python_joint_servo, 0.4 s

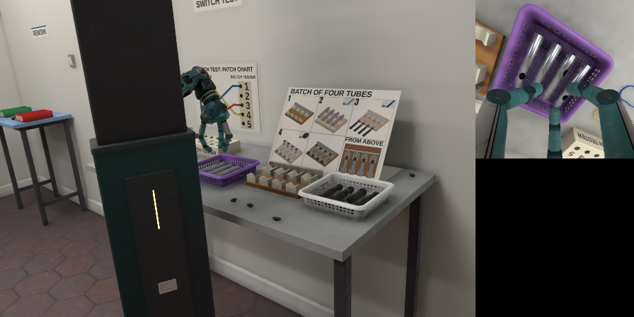R joints 55 2 98 -41 -105 -89, 196 -285 105, 0 0 -100, 91 42 0, 42, tips 0 -29 153, 25 15 153, -25 15 153. Torso joints 829. Base. Camera -1061 109 458, 90 -33 -29, -37 -93 -8
arm.servo_j([0.952, 0.041, 1.709, -0.712, -1.826, -1.548])
arm.gripper.move(0.042)
arm.move_thumb(0.000, -0.029, 0.153)
arm.move_index(0.025, 0.015, 0.153)
arm.move_middle(-0.025, 0.015, 0.153)
torso.move(0.829)
base.move(0.000, 0.000, 0.000)

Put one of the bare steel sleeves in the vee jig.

arm.servo_j([0.939, 0.069, 1.468, -0.678, -1.678, -1.381])
arm.gripper.move(0.032)
arm.move_thumb(0.000, -0.024, 0.151)
arm.move_index(0.019, 0.011, 0.151)
arm.move_middle(-0.019, 0.011, 0.151)
base.move(0.001, 0.000, 0.000)
